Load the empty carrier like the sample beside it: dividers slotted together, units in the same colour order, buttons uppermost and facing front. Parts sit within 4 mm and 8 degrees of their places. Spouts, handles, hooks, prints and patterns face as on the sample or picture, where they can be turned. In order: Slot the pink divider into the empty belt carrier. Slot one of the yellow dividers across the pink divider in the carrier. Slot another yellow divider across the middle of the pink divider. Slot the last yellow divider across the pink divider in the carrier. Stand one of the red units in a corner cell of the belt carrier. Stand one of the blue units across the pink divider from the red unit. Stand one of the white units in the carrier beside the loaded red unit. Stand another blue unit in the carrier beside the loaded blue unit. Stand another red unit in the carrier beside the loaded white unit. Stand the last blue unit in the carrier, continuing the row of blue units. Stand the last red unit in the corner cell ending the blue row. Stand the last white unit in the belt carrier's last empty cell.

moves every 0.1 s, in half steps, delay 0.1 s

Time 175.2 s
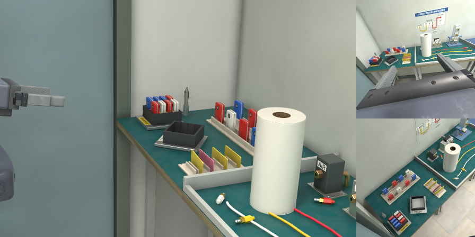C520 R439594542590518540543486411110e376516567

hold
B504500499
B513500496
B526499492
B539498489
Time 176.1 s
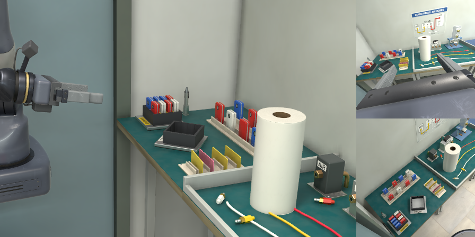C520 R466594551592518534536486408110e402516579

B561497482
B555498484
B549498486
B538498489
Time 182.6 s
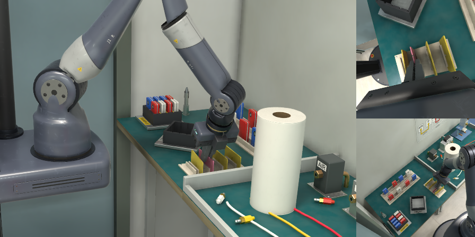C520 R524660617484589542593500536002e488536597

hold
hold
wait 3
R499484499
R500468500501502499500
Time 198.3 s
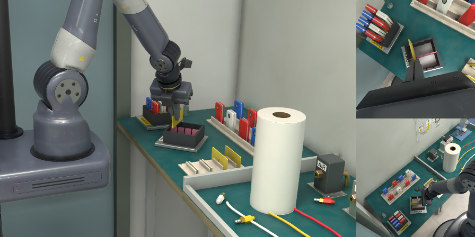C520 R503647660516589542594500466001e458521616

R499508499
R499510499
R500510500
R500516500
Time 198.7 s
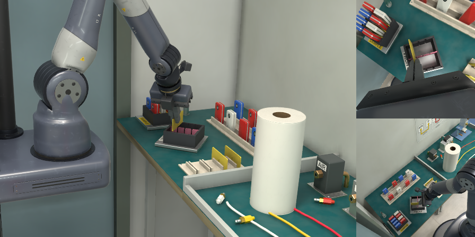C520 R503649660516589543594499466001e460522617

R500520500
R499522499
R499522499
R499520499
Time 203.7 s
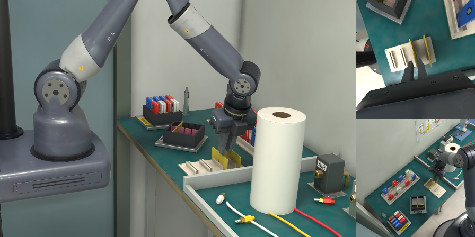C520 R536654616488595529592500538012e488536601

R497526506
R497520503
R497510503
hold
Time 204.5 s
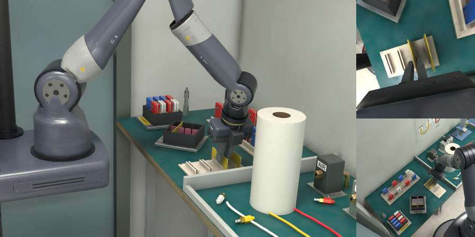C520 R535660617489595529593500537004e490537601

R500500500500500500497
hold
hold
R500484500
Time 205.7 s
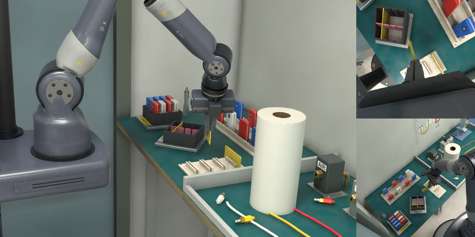C520 R523646637500595530600500499001e470525609

R443500586501554499500
R448498577503542500500
R454498566503528500500
R466498546503514500500
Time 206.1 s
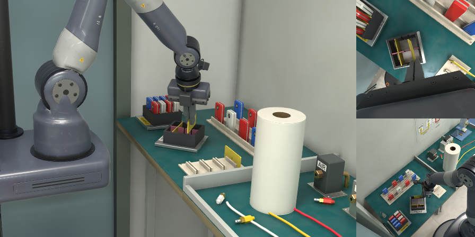C520 R512646654511595529595499468001e461522616

R477498531
R489500515
hold
hold
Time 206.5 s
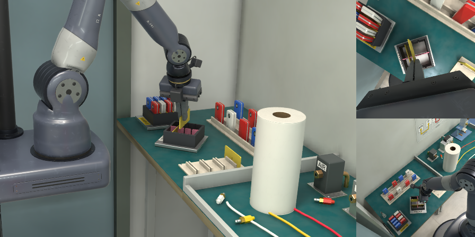C520 R509646658511595530594500466001e459521618

hold
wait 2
R500500497
hold
hold
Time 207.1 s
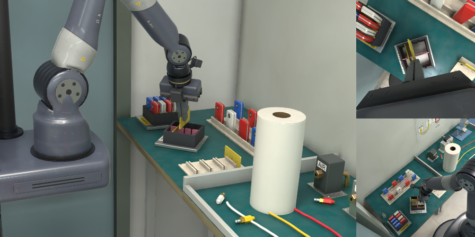C520 R509646658511595530594500466001e459521618

hold
R499504499
R500508500
R500510500
R500508500
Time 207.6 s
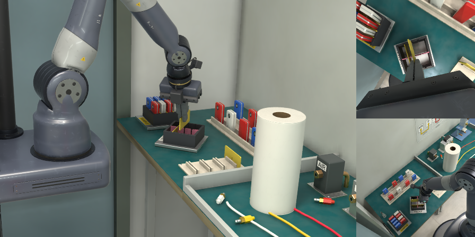C520 R509647658511595530594500466001e461522618

R499508499
R499510499
R499516499
R500520500
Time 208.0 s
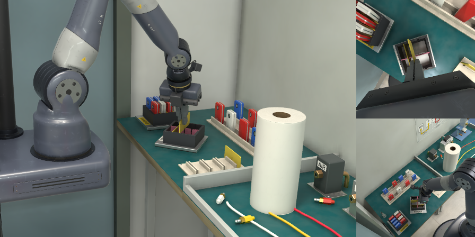C520 R509650658511595530594500466001e463523620

R500522500
R499520499
R500520497
R500518497
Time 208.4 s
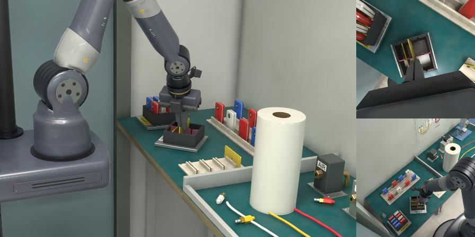C520 R509654658511595530594500466001e467525622

R500516500
R500512500
R500508500
R499504499
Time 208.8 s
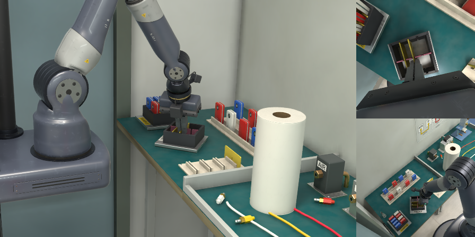C520 R509658658511595530594500466001e469527623

hold
hold
R499500499500500500510
hold
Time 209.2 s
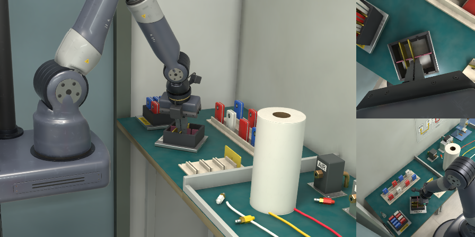C520 R509658658511595530594500466005e469527623

R499498499
hold
hold
hold
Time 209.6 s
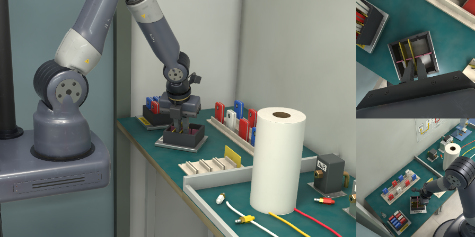C520 R509658658511595530594500466011e469527623

R501484499
R502466496
R509456486500498500500
R524456473500492500500
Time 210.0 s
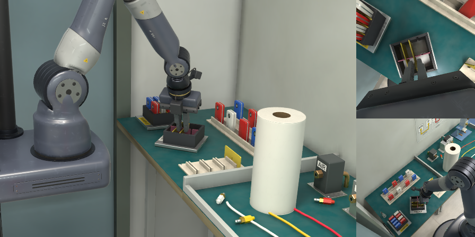C520 R510651657511595530595500467011e465524620

R546470450499476501500
R566490430496460501500
R575502419499450501500
R572508419500444500500
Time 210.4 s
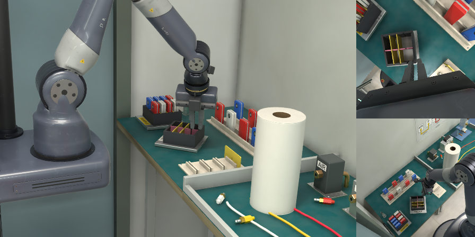C520 R524649641501595531600500498011e471526613

R572508419501442501500
R572508422501446501500
R569508427503458500500
R560506435503472500500
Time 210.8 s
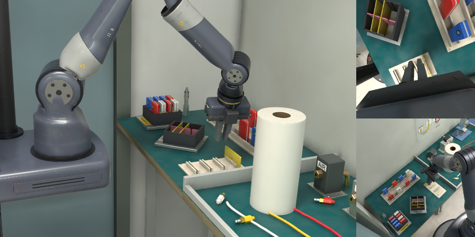C520 R540650624489595531594500534011e486534605

R543504453501486499500
R527502470
R512500486
R503500494500500500500
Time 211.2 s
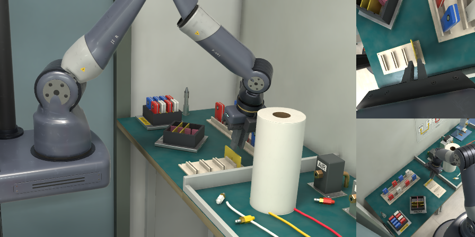C520 R545651619488594531593500537011e491538601

hold
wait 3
R499498501
R497498503
hold
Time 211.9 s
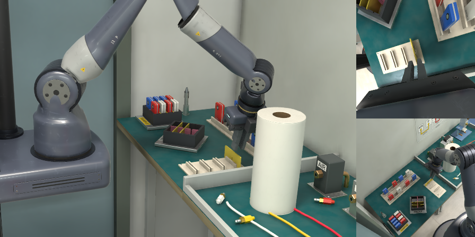C520 R545651619488594531593500537011e491538601

hold
hold
R499510501
R497522506
R497528508
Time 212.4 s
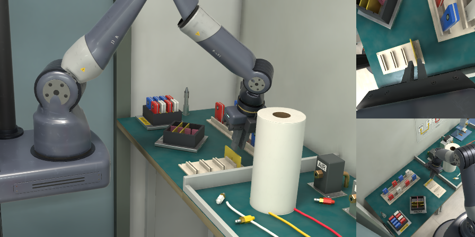C520 R545653619488594531593500537011e492539602

R498530507
R497526506
R497520503
hold
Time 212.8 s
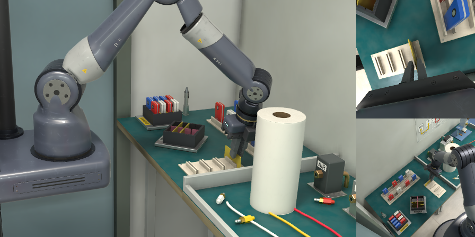C520 R545659621488594531593500537011e495542603

R497502500
R497498500500500500496
hold
R500500500500500500497
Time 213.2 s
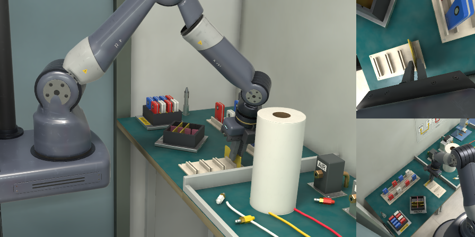C520 R544660621488594531593500537005e495542603

hold
hold
hold
R497484500500500500497
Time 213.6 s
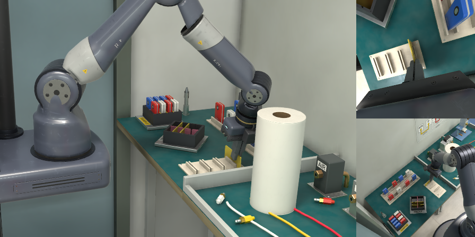C520 R544659621487594531593500537001e495542603

R499468501
R494452505500502500500
R486444515499508499500
R464450538497524500500
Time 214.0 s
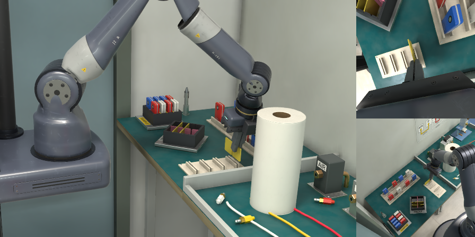C520 R543650623489595531594500535001e489537603

R445464561497540500500
R435482572499550499500
R431492576499556499500
R432498574500558500500
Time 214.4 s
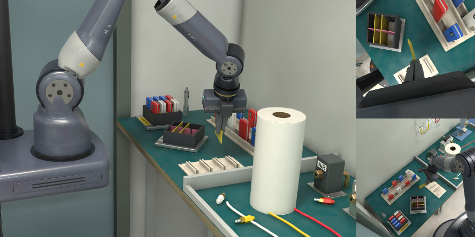C520 R530646638500595531600500499001e474527610

R434498573501556499500
R440498568504542499500
R446498557504526499500
R461500541503514500500
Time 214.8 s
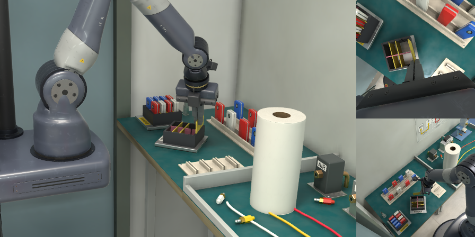C520 R517646653511594531595499468001e464523616

R475498526
R488498514
hold
hold
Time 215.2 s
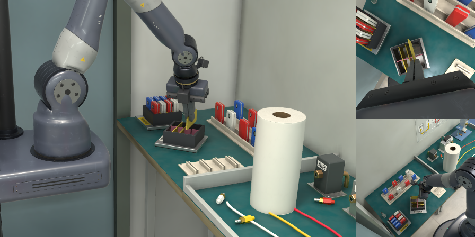C520 R514646657512594531594500466001e462522617

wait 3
R500500497
hold
R500500497
hold
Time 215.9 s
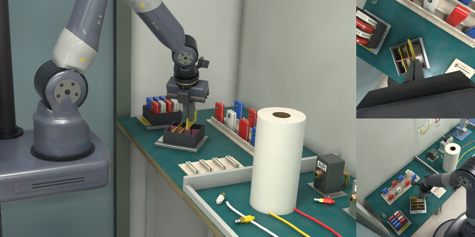C520 R514646656512594531594500466001e462522617

hold
R499504499
R499508499
R500510500499500499500
R500510500
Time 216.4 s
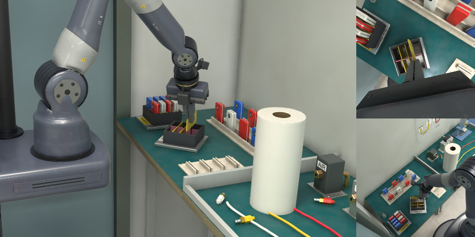C520 R514647657512594531594499466001e463523618

R499510499
R499510499
R499514499
R499520499
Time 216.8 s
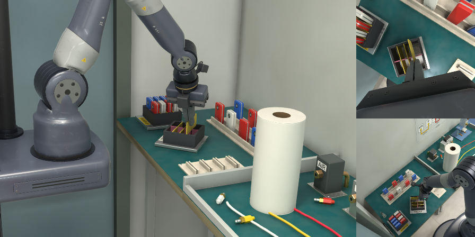C520 R514650656512594531594499466001e465524619

R500522500
R500522500
R499520499
R499518499
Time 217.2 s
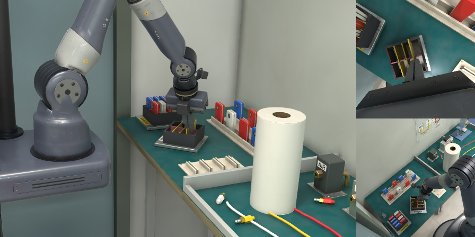C520 R514655657512594531594499466001e469526621

R499514499
R500512500
R500508500
R500504500
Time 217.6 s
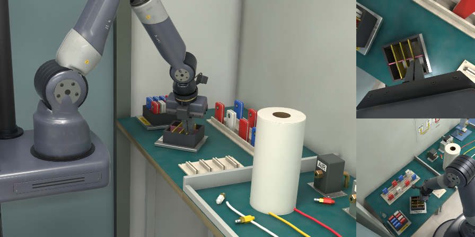C520 R514658657512594531594499466001e472528622

R499502499
hold
hold
R499500499499500501511
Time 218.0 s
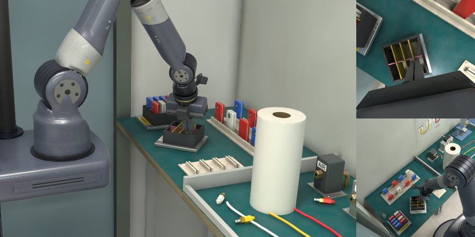C520 R514658657512594531594499466001e472528622

hold
hold
hold
hold
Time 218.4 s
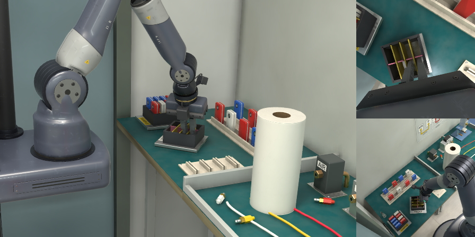C520 R514658657512595530594499466012e472528622

hold
R500482497
R500466500
R505450509500498500500
R514444522501492501518
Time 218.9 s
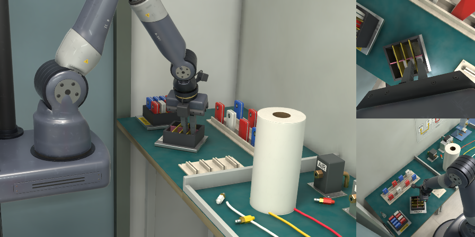C520 R514653657512595530594499466012e467525620

R530456551506476503500
R545472580510460505500
R555488596514448504500
R556494598518444502500
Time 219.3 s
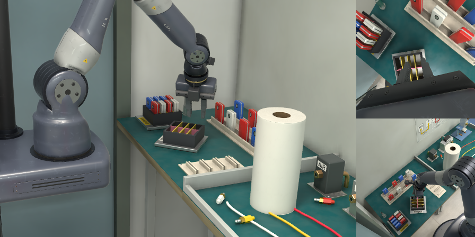C520 R522645670502593536599503488030e472529624

R555496596521444502500
R555498596524446500500
R551498586521460500500
R546498575516474499500
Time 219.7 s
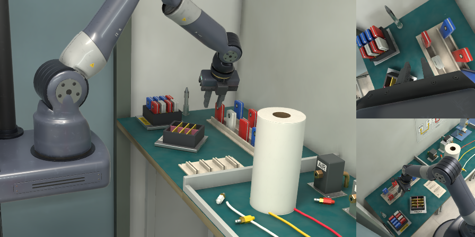C520 R534644692484587547596502529030e487542633

R534498556
R521498535
R509498516501500499500
R503500503
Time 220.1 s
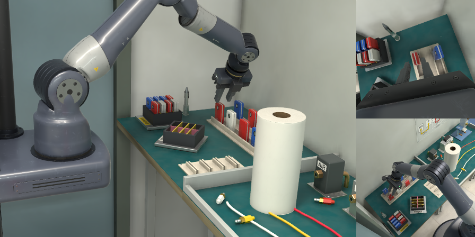C520 R541644703480585550593500536030e491549638

hold
hold
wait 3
R499496496
hold
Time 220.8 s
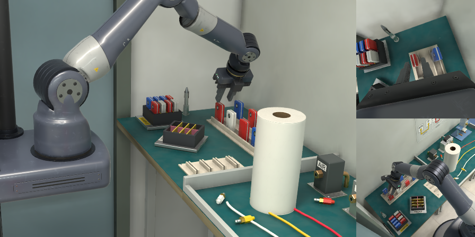C520 R541644702481584550593500536030e491549637

hold
hold
R491508502500500500496
R487516506
R488522508500498500497
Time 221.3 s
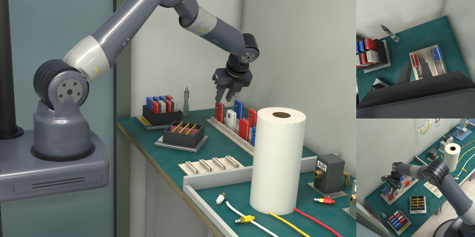C520 R539646704480584550593500537024e491549638

R491524508
R494522508
R494516505
R497508503
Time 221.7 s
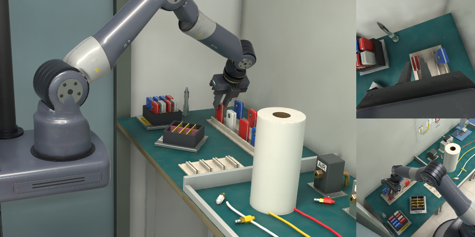C520 R539651705480584550593500537024e492551640

hold
hold
R497496497500500500496
hold
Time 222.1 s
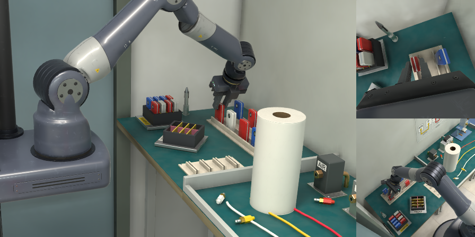C520 R538651705480584550593500537020e492552640

R499498499500500500496
hold
R499498499500500500496
hold
hold
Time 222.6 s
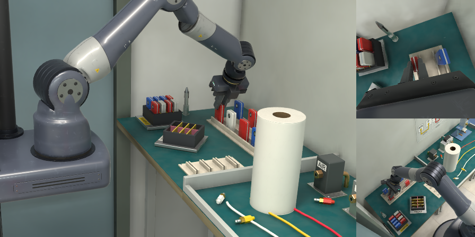C520 R538651705480585549593500537015e492552640

hold
R499484499500500500506
R497468497
R495452491500502500500
R487446480500506503500
R468452456500516506500
